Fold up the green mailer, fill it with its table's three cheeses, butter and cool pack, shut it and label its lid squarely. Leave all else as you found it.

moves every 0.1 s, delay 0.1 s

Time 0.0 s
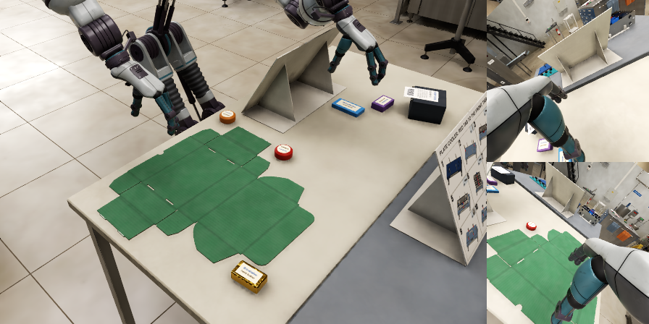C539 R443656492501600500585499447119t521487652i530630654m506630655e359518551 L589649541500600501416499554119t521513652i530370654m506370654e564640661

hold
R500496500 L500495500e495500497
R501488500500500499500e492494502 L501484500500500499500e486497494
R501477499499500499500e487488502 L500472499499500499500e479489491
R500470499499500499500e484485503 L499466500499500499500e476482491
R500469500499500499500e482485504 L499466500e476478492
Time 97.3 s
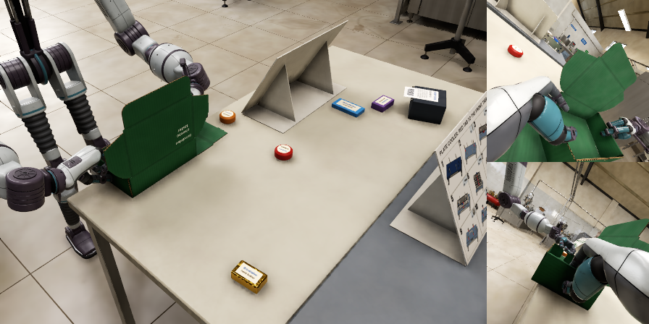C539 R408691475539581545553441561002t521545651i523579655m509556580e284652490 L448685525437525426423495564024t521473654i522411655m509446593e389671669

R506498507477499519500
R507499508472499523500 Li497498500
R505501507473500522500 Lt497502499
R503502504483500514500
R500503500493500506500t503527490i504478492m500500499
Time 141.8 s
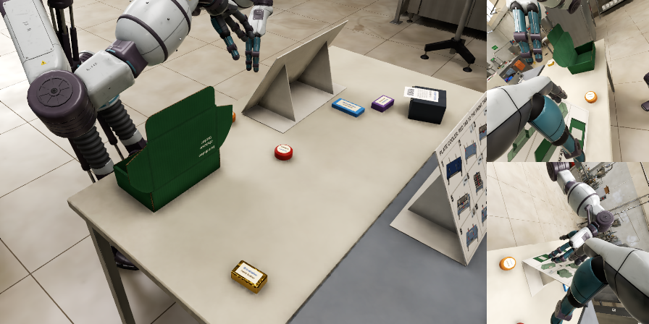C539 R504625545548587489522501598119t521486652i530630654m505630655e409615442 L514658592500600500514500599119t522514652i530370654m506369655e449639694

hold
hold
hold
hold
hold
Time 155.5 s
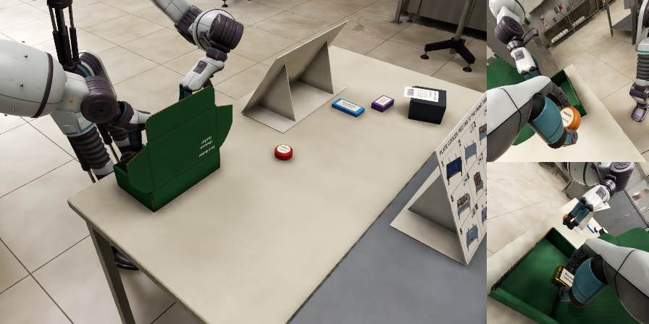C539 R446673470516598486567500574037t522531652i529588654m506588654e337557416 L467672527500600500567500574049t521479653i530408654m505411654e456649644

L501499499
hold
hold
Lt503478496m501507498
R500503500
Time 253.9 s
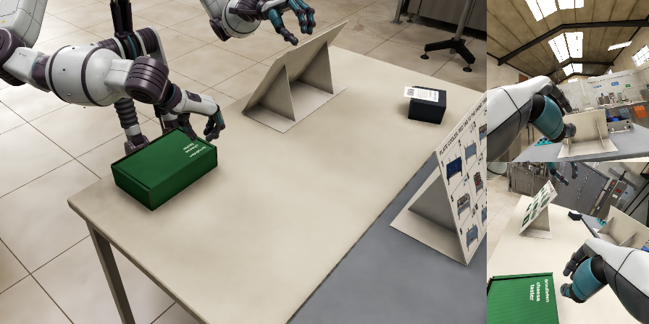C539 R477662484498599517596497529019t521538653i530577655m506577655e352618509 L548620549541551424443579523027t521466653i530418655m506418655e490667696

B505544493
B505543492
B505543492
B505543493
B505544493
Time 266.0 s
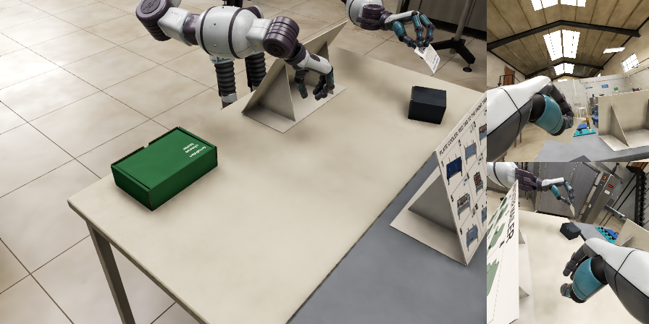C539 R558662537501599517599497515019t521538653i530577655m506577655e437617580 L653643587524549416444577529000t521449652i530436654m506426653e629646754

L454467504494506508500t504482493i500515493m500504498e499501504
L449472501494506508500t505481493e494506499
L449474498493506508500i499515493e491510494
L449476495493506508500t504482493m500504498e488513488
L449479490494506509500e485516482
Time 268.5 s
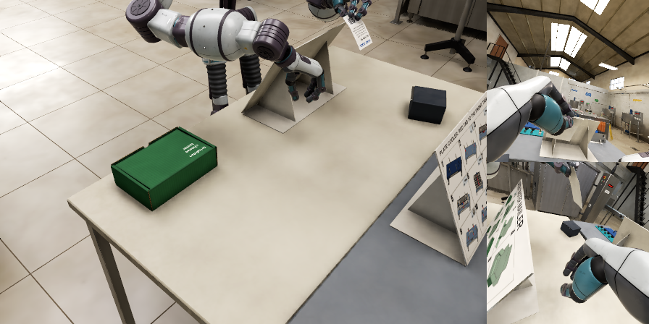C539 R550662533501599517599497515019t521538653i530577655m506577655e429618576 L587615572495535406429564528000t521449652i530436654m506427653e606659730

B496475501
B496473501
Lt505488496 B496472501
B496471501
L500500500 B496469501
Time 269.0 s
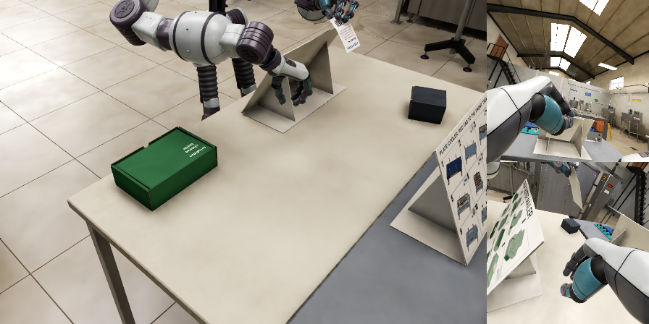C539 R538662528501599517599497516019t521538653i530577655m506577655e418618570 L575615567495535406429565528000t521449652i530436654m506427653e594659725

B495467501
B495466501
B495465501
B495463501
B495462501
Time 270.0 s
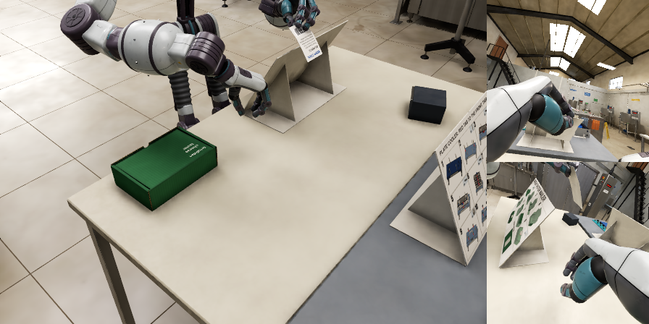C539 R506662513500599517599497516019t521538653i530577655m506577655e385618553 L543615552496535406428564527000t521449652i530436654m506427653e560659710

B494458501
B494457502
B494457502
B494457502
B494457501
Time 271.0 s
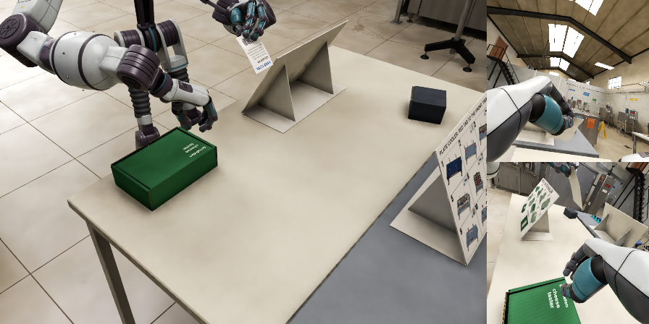C539 R468662494500599517598497517019t521538653i530577655m506577655e347618534 L504615533497535406428565526000t521449652i530436654m506427653e520659692

B494460501
B495460501
B495461501
B495462502
B495464501
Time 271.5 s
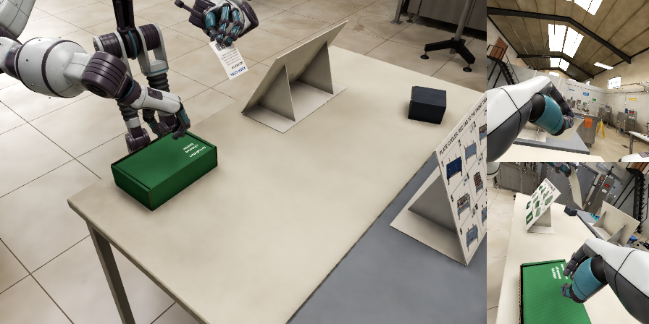C539 R450662485500599517598497518019t521538653i530577655m506577655e329618524 L486615524498535406428565526000t522450652i530436654m506427652e501659683

B495465501
B495466501
B495468502
B496469501
B496471501
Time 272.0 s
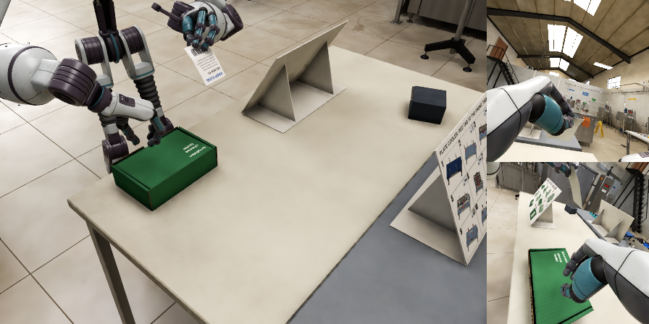C539 R433662476500599517598497518019t521538653i530577655m506577655e310618514 L469615516498535406428565525000t522450652i530436654m506427652e482659674

B496472501
B496474501
B497476501
B497479501
B497481501
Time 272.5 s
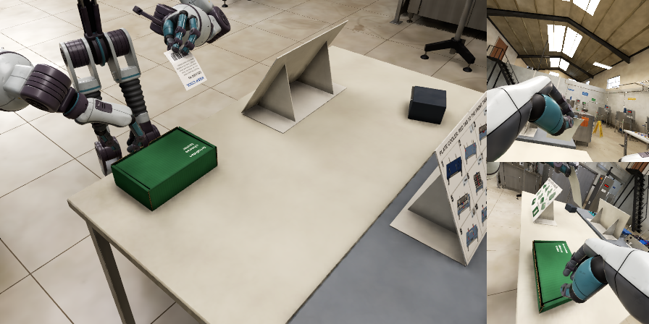C539 R422662470500599517598497519019t521538653i530577655m506577655e299618508 L457615510499535406428565525000t522450652i530436654m506427652e470659669

B497482500
B498484500
B498486500
B498489501
B499491501
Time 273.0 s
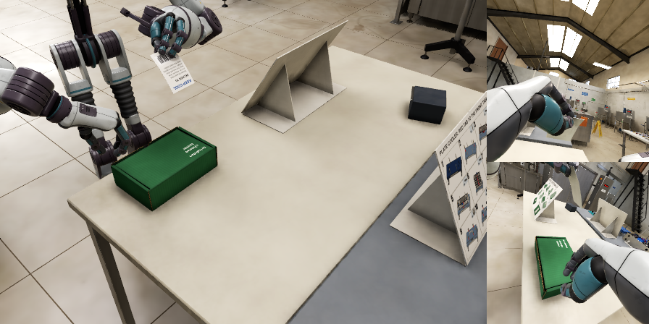C539 R415662467500599517598497519019t521538653i530577655m506577655e293618505 L450615507499535406428565525000t522450652i530436654m506427652e464659666

B499493500
B500495500
hold
hold
hold
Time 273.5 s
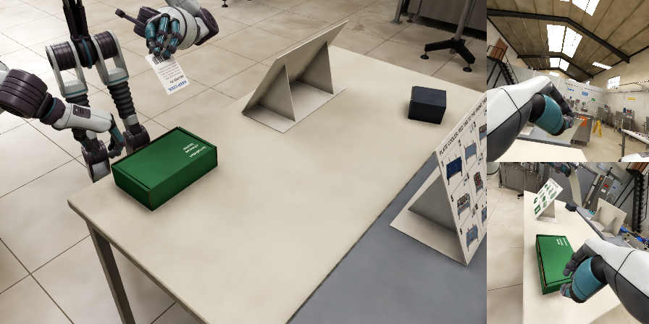C539 R412662465500599517598497519019t521538653i530577655m506577655e291618503 L448615505499535406428565525000t522450652i530436654m506427652e462659664

hold
hold
hold
hold
hold
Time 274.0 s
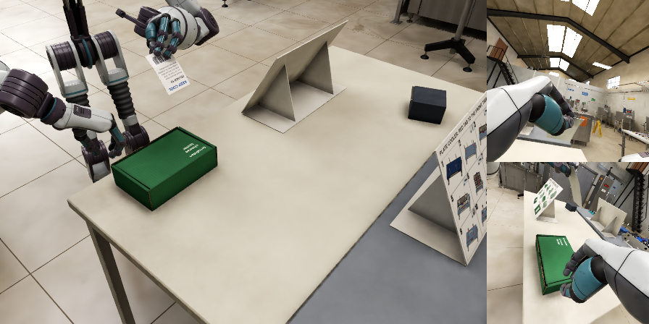C539 R413662465500599517598497519019t521538653i530577655m506577655e291618503 L448615506499535406428565525000t522450652i530436654m506427652e462659664

hold
R509503495498491499500 L496521492
R518506489496482498500 L492542483e474516498
R525508486495477498500 L490557478t506488496i499512495e468520497
R525507484494477498500 L492554478500501500500t506485495i499514494m500503499e468518495
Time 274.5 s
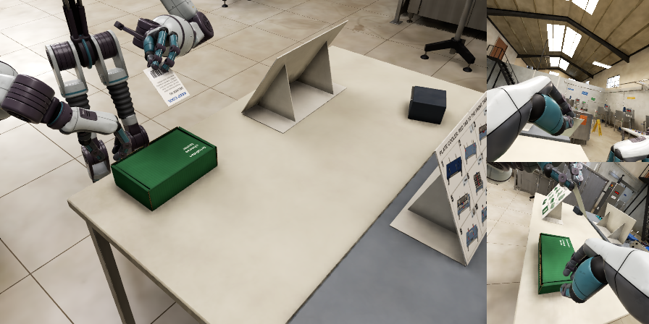C539 R418664462499599512592496539019t521538653i530577655m506577655e303617501 L445628500499535406428565525000t522450652i530436654m506427652e453664664

R524506486494477498500 L491555479t506487496i499513495e466517494
R522506487493478499500 L490553481t506485495i499514494e465516493
R522505487493478499500 L489552481t506483494i499516493m500504498e466514490
R520507488494479499500 L490551482t507482493e469512490
R514504492496486499500 L494533487
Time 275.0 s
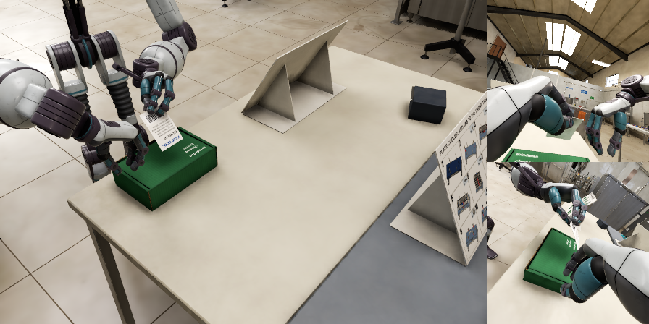C539 R429668454500600502570499572019t521538653i530577655m506577655e328611500 L440656490498535406428565525000t522450652i529436654m506428652e436672660

R506501496 L498513495
hold
Lt506488496i500512495m500501500
Lt506489496
hold
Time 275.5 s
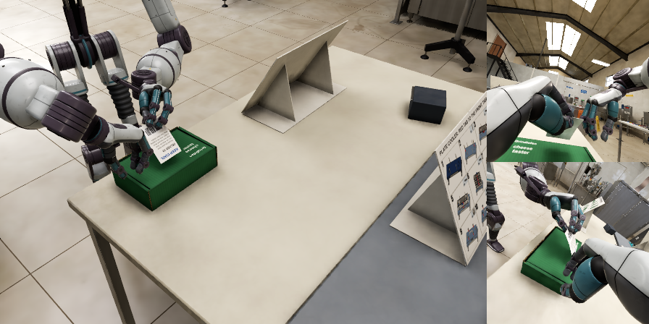C539 R431668453500600500566500575019t521538653i530577655m506577655e331609500 L439659489498535406428565525000t522450652i529436654m505427653e434672659

L501500499
R500500499 L500500498
L500499499
hold
hold
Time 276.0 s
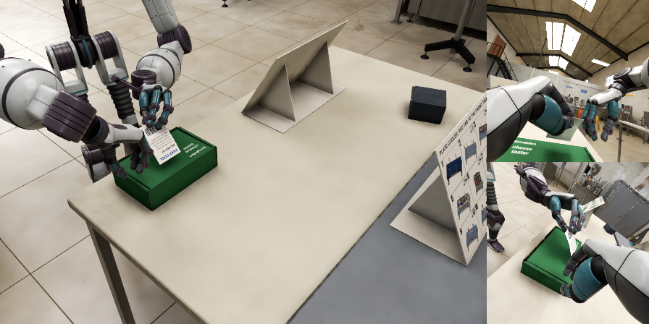C539 R431668453500600500566500575019t521538653i530577655m506577655e331609500 L439659488498535406428565526000t522450652i529436654m505427653e434672659

hold
R504501503 L503506496
R507502507 L506511493
R509503509 L507514491
R508503508 L506514492499500501500
R508502509 L501515498
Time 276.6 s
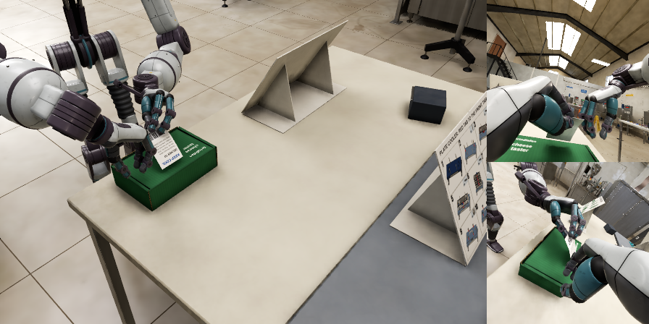C539 R433669455500600500566500575019t521538653i530577655m506577655e332610500 L441662486498535406428565526000t522450652i529436654m505427653e433673657

R508503509 L494516504500500500500e495502505
R508503510 L491517508
R509502510 L492515507
R509502509 L494516505
R508503508 L495516504
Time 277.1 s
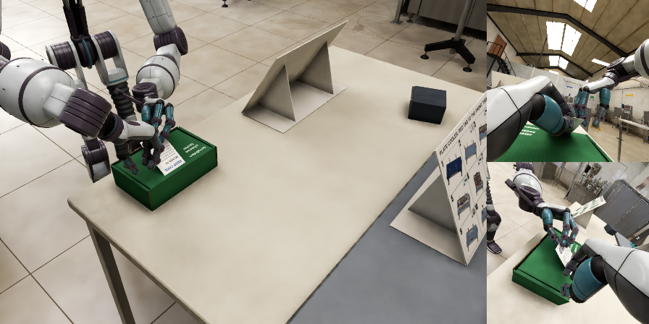C539 R438670460500600500566500575019t521538653i530577655m506577655e334612502 L439671488498534406428565525000t522450652i529436654m505427653e429674659

R508503508 L496518503
R507503509 L496517503
R505501506 L498510501
hold
hold
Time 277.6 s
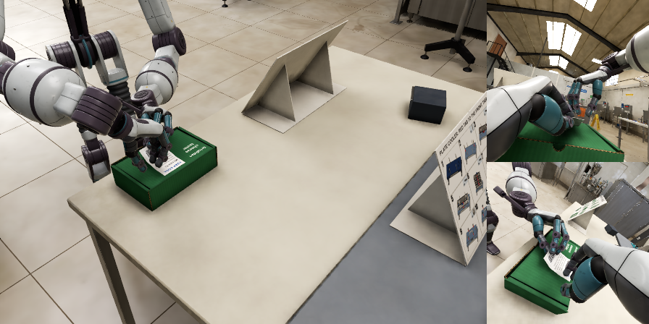C539 R441671464500600500566500575019t521538653i530577655m506577655e336613502 L437678489498534406428565525000t522450652i529436654m505428653e428674660

hold
R510502511
R519504522
R524505529e510505506 Lt505489497
R521506526
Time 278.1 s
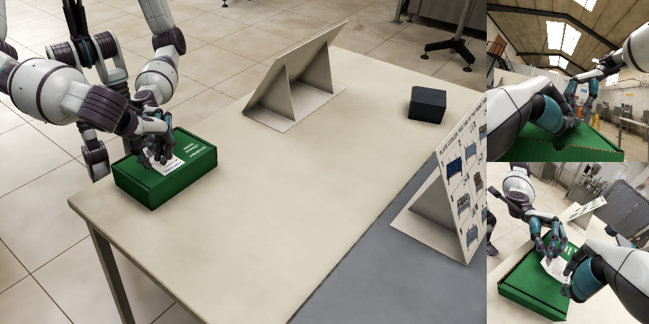C539 R447672469500600500566500575019t521538653i530577655m506577655e338615504 L437678489498534406428565525000t522450652i529436654m505428653e428674660

R514510516 L500500500
R505517506
R499520500
R499518500
R500511500
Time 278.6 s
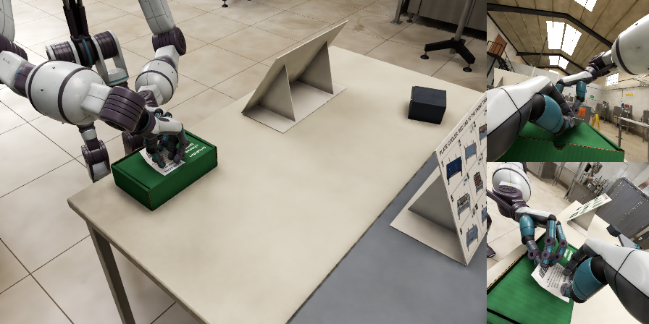C539 R451678475500600500566500575019t521538653i530577655m506577655e341617506 L437678489498534406428565525000t522450653i529436654m505428653e428674660

Ri500501500
Lt505487496m501503499
Lt505485494i500514494m501504498
Rm499502500 L501498499t505486495i500513494m500503498
Ri500502501 L503495498t504488496i500512495
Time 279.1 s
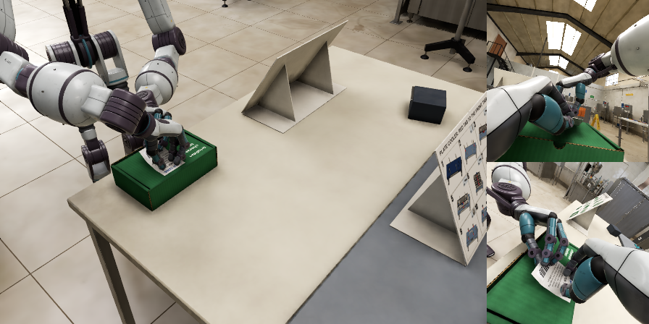C539 R451679475500600500567500575018t522538653i530577654m506577654e342617507 L437678489498534406428565525000t522450652i530436654m506427653e428674660

L504491497t503490497i499510496m500502499
Rt499501500m500501501 L504493497t501497499i499503499m500501500
Lt499500500i499500500m501499501
Ri501503501 Lt500501500i500499500
Lm500498500
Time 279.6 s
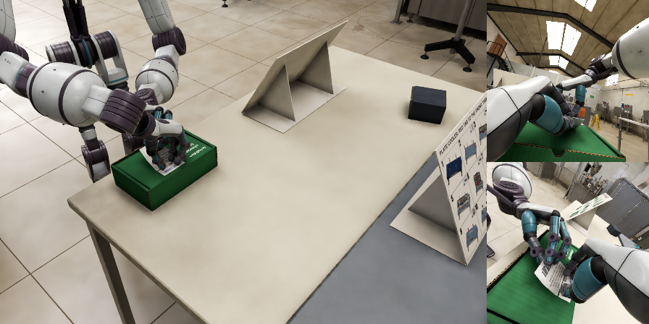C539 R451679475500600500567500575019t522538653i530576654m505578654e342617507 L438676489498534406428565525000t522451653i530436655m506427653e428674659

Lt500501500i500499500m500498500
L501499498t500503500i500497500m500496500
Ri500504501m501501501 Lt500509500i500491500m500493501
Lt500513500i500486501m500491501
Lt500513500i500489500
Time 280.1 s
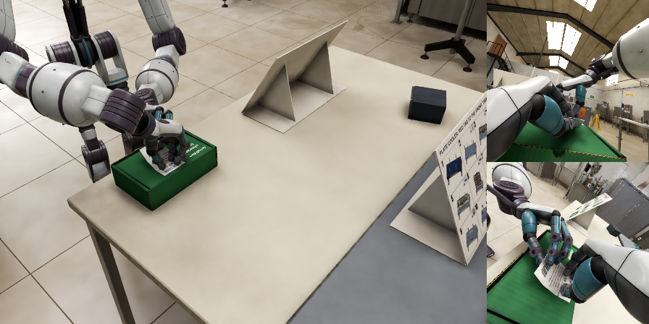C539 R451679475500600500567500575019t522538653i530576654m506578654e341617507 L438676489498534406428565525011t521456653i530429655m506421653e428674659

Rm500501501 Lt501511500m500497501
Rt498502500i501504501 Lm500500501
Lt503505501m500502500
L496500502t504503501m500503500
L493500505t504501501
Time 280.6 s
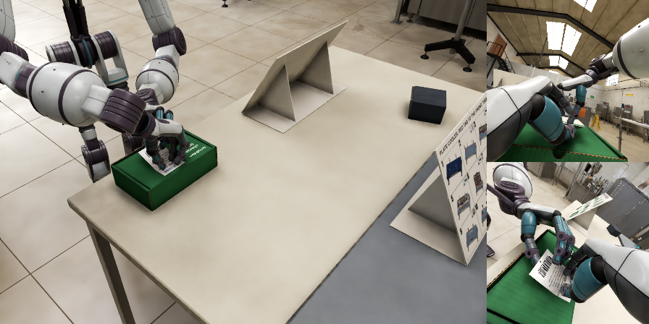C539 R451679475500600500567500575020t522538653i530578655m506578654e341617507 L438676488498534406428565525029t519468652i530421655m506417655e429674659

Rm499500501 L488500508t505500501m500503500
Ri499502500 L483497512t506500501
L476494518t507500501
Rt497499500m500502501 L470490524e489503525
L465484533t508501500e488503533
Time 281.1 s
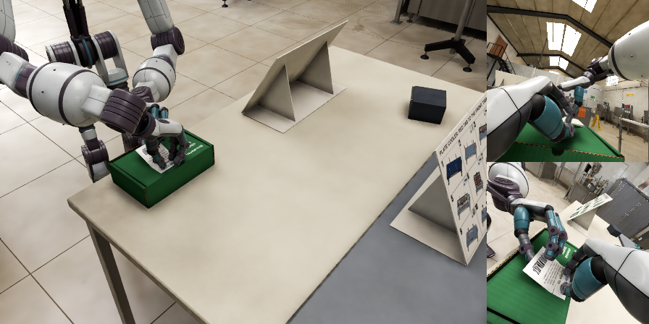C539 R451679475500600500566500575016t523541653i530579654m506576654e341617507 L433675493499534406428565525024t518465653i530421655m506420654e425675663

Rt498497501m500503501 L467480538t505500500
Ri500501501 L479487526t498498500
Rt498496501 L493494509t496498500
hold
Rt499496501
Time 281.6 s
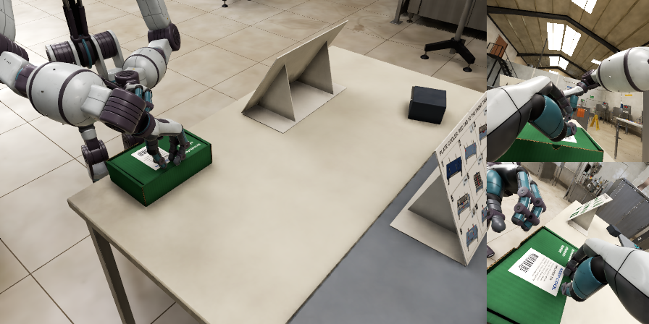C539 R451679475500600500567500575016t521541653i530578655m506577655e341618507 L421668507498534406428565525023t523464654i530421655m506421654e421676677

Rt498495501
hold
Rt498494500 L500502499
Ri500502501
Rt499494500 L500502498
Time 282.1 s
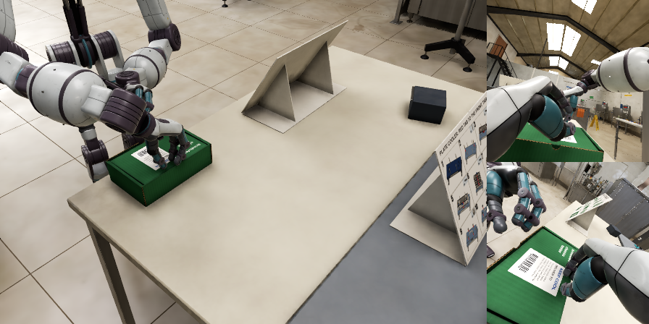C539 R451679475500600500567500575019t520538653i530577655m506577655e341618507 L421669507498534406428565525022t521463653i530421655m506421654e421676676

hold
hold
hold
R498501500t501500501 L505489515t500503500i500497500m500497500
R495493503m500503501 L509477531t500507500i500493500m500493500
R484488512t501502500m500502500 L511469540t500510500i500490500m500490500e516490538
